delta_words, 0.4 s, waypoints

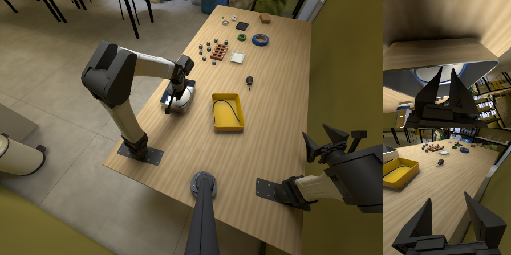R 466 494 268, -19 34 92, 91 -30 30, 75. L -88 604 519, -5 89 46, -89 -25 39, 22. Camera 628, 0 87 49, 100 0 0

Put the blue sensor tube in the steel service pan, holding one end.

R right 0 L right 5 up 25 tipaway 0 open 6
